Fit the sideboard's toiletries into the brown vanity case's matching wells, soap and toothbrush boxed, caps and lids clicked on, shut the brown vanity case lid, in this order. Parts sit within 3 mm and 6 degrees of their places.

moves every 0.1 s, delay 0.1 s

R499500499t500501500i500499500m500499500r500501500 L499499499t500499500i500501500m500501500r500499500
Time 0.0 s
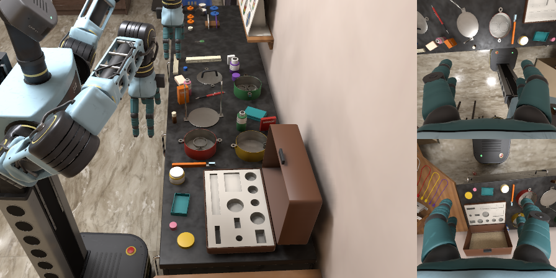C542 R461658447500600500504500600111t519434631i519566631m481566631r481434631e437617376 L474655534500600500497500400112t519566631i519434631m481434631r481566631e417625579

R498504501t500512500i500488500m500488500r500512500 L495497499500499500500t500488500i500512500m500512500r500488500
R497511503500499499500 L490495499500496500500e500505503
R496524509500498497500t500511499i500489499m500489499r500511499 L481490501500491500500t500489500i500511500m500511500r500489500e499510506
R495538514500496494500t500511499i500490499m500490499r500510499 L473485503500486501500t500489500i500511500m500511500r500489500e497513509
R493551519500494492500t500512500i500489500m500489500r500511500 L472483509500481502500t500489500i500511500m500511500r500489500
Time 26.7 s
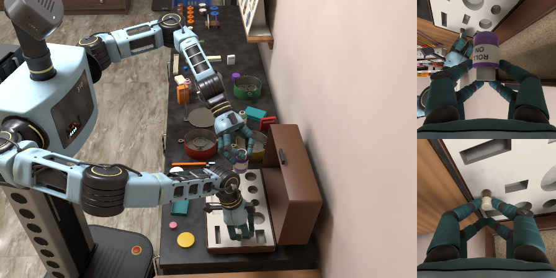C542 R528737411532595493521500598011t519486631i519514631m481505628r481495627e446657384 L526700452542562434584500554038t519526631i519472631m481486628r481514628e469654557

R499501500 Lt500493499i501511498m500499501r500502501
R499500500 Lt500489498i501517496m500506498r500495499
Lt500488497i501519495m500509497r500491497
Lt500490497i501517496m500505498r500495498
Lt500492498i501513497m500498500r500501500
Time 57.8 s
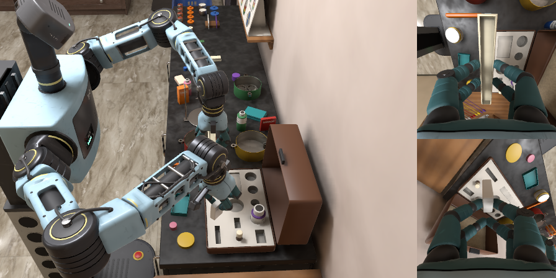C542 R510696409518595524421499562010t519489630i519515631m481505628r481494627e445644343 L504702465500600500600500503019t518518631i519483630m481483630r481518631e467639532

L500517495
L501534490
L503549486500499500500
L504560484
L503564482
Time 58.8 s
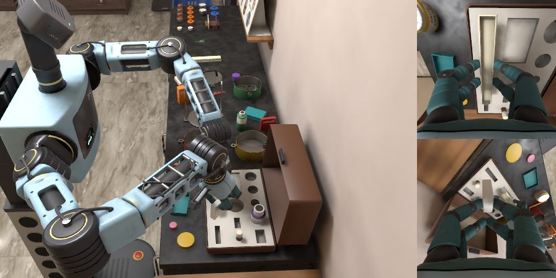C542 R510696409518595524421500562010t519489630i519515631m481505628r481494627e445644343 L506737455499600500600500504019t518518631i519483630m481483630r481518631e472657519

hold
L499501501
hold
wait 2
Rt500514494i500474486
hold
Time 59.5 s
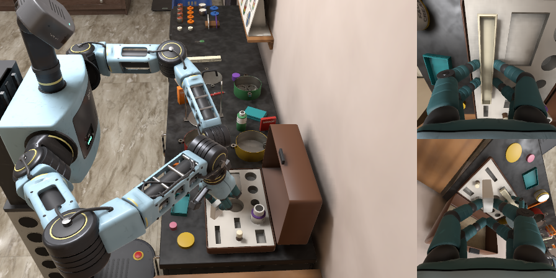C542 R510696409518595524421500562010t519489630i519515631m481505628r481494627e445644343 L507740455500600500600500504019t518518631i519483630m481483630r481518631e472659518

hold
L499500503
L498501504
hold
L498502502
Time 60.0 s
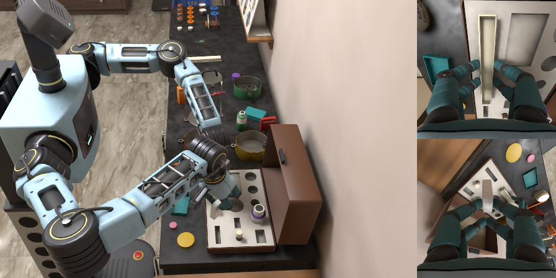C542 R510696409518595524421500562010t519489631i519515630m481505628r481494627e445644343 L507740455500600500600500504019t518518631i519483630m481483630r481518631e472659519

L499503501
L499504501
L499504501
L498504501
hold
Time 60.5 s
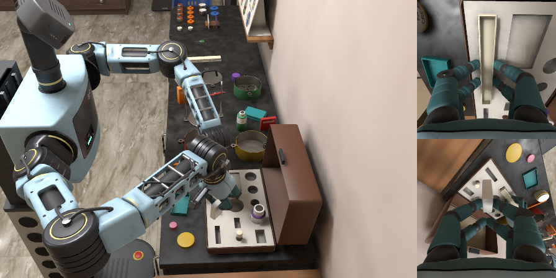C542 R510696409518595524421500562010t519489631i519515630m481505628r481494627e445644343 L506742455500600500600500504019t518518631i519483630m481483630r481518631e472660519

hold
L499500501
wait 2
Lt500494498i500511496m500510497r500489496
Lt500498499i500504499m500504499r500496499
Lt500501500i500499500m500499500r500501500
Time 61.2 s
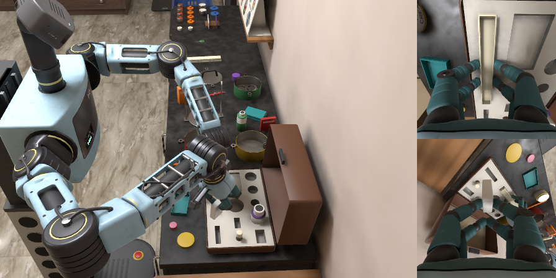C542 R510696409518595524421500562010t519489631i519515630m481505628r481494627e445644343 L506743455500600500600500504019t518518631i519483630m481483630r481518631e472660519

Lt500503500i500497500m500497500r500503500
Lt500505500i500496500m500496500r500504500
Lt500504500
hold
hold
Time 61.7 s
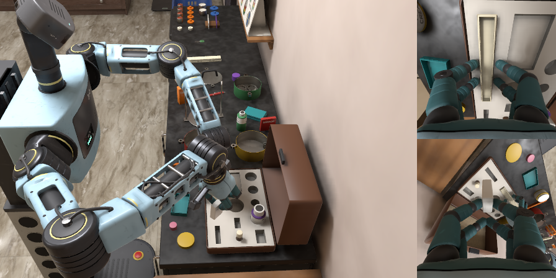C542 R510696409518595524421500562010t519489631i519515630m481505628r481494627e445644343 L506743455500600500600500504029t518523631i519478631m481478631r481522631e472660519

R499500501 Lt500501500r500501500
R502505505500498500500 L499495502
R505511510501494499500 L500489504500499500500
R510521517502488499500 L503480514499497500500i500499500
R513528522504483498500 L507473525499494500500m500499500
R514533524505479498500 L512471540498489500500i500498500m500498500r500501500
R514532524505477498500 L515473551498485500500
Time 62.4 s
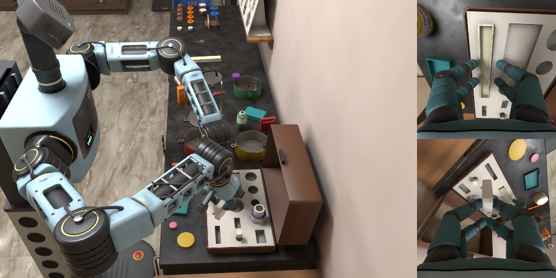C542 R513702414516595528415499552010t519489631i519515630m481505628r481494627e449645346 L507737459500600499600500507030t518524631i519478631m481478631r481523631e472657523

R514531522506477498500 L517477558497482500500
R513531521506476499500e523516520 L518480560497480499500e487488543
R513533521506476499500 L517484560497479499500e485490540
R513535521505476499500 L517486558497478499500
R513538519505479499500 L516488557497477499500
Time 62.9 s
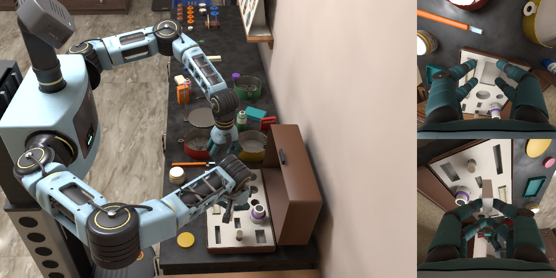C542 R519716423505592539402497520010t519489631i519515630m481505628r481494627e459652353 L515728482502600495595499533032t518524631i519476631m481476631r481524631e467651542

R511539517504482500500 L516489555497477499500
R507532512503488500500 L516489555497477498500
R503522507502493500500 L516489555497477498500
R500511502501497499500 L516490557498477497500
R499504501 L516490558498478497500
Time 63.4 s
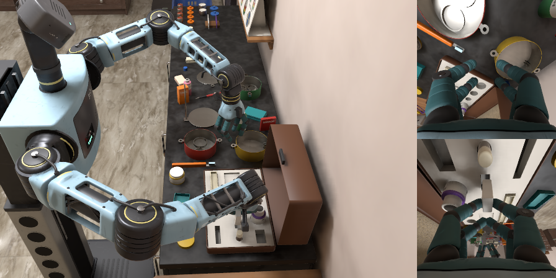C542 R524731430494590544400496496010t519489631i519515630m481505628r481494627e466662362 L522723506506599491578500562032t518524631i519476631m481476631r481524631e459650556

L518490560498479497500
L518490561498480498500
L518491560499482498500
L516492555499485498500
L513494542500490498500
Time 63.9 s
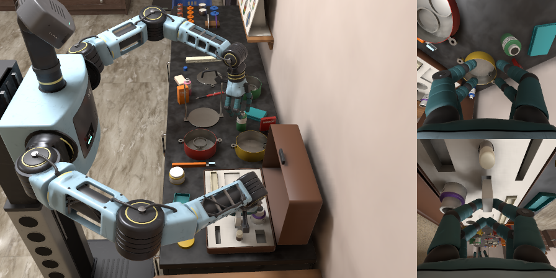C542 R524732430494589544400496495010t519489631i519515630m481505628r481494627e466662363 L530719531513599491556501583032t518524631i519476631m481476631r481524631e452651564

L508495529500494498500
L504497515501497499500
hold
hold
hold
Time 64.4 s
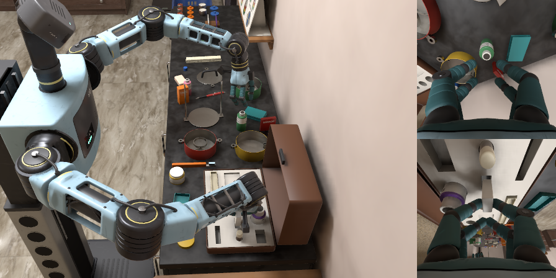C542 R524732430495589544400496495010t519489631i519515630m481505628r481494627e466662363 L534717544515599492547500588032t518524631i519476631m481476631r481524631e451652565

hold
hold
R499499499
L499499498
hold
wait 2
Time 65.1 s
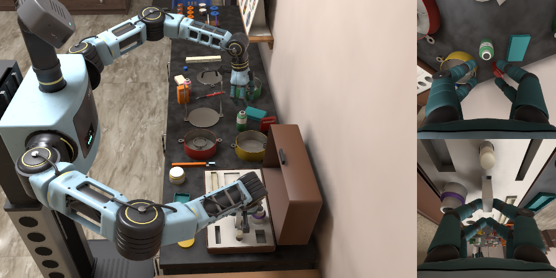C542 R524732430494589544400496495010t519489631i519515630m481505628r481494627e466662363 L534717543515599492547500588032t518524631i519476631m481476631r481524631e451652565

hold
R497494498 L496500493500501500500t500503500i500497500m500497500r500503500e502496497
R496486496 L493500484500503500500
R493472493500500499500e494485491 L489501468500507501500e502496496
R490460491499500499500e491479488 L484502455501510502500e506497493
R489452490499501499500e489477486 L481504444501514502500e510497489
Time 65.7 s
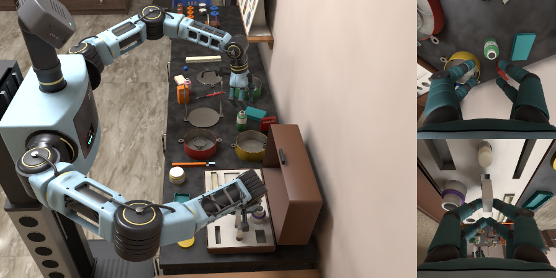C542 R523728429495590544400497495010t519489631i519515630m481505628r481494627e465661361 L533718539515599492550500587037t518526631i519474631m481474631r481526631e451651565

R488452489499501499500e489480487 L480505440502517502500
R491461491 L480506439502520502500
R493472494 L480506440502522503500
R496485497 L481506442502522503500
L482506444502522503500
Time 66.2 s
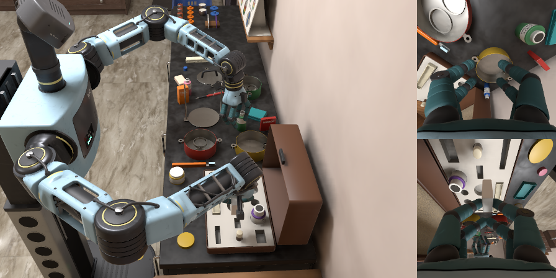C542 R519710425497590543400499496010t519489631i519515630m481505628r481494627e460652355 L525720514510599492570499572037t518527631i519473631m481473631r481527631e456649559

L482506446502522502500
L482507446502523502500
L481507446503523502500
L481508445503523502500
L481509444503522501500
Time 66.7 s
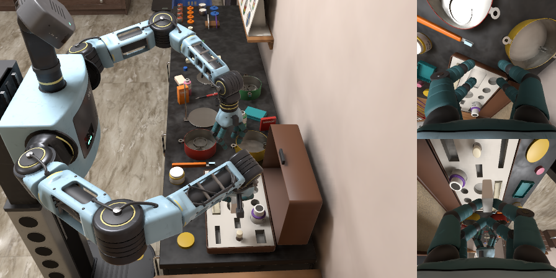C542 R519709425497590543400498496010t519489631i519515630m481505628r481494627e460652355 L518723491503600494589500545037t518527631i519473631m481473631r481527631e464650548

L481512442503521501500
L480514441503520501500e514507453
L481517442502518500500e512509451
L482521449502515500500
L485524459501512500500
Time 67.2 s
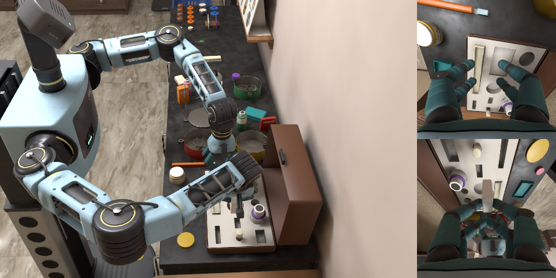C542 R519709425497590543400498496010t519489631i519515630m481505628r481494627e460652355 L510729466500600499599500516037t518527631i519473631m481473631r481527631e470652529

L490521474
L494515487
L498508496499501499500
hold
hold
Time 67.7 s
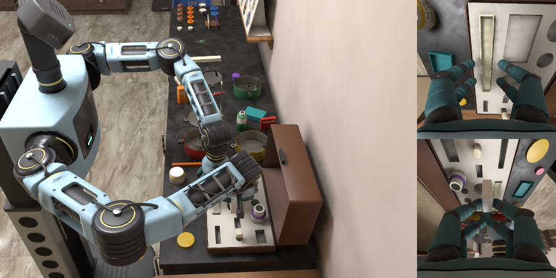C542 R519709425497590543400498496010t519489631i519515630m481505628r481494627e460652355 L507736454500600500600500505037t518527631i519473631m481473631r481527631e472657519

hold
hold
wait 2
R499499502 L499499503
hold
R499499502
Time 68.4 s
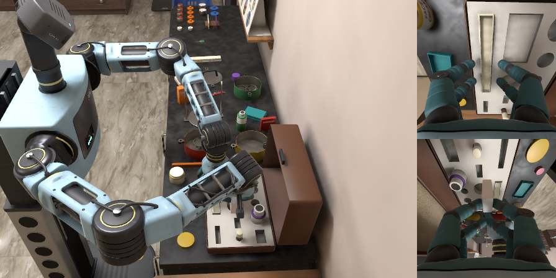C542 R519709425497590543400498496010t519489631i519515630m481505628r481494627e460652355 L507737455500600499600500505037t518527631i519473631m481473631r481527631e472657519

hold
hold
L498504502
L498508503501501500500
L498512503
L499514503
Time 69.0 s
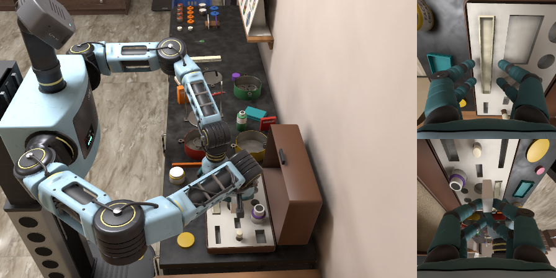C542 R519709425497590543400498496010t519489631i519515630m481505628r481494627e460652355 L507738455500600500600500504037t518527631i519473631m481473631r481527631e472657519

L499512502
L499509501
L499504501
hold
hold
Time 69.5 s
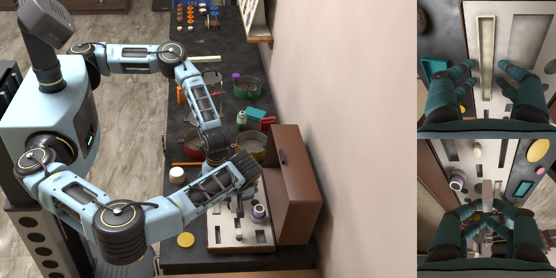C542 R519709425497590543400498496010t519489631i519515630m481505628r481494627e460652355 L507743455500600500600500504037t518527631i519473631m481473631r481527631e472660518

Lt500495500i500505500m500505500r500494500
Lt500498500i500501500m500501500r500498500
L499500501t500496499i500507499m500507499r500493499
Lt500493498i500512497m500512497r500488497
Lt500492498i500513497m500513497r500487497
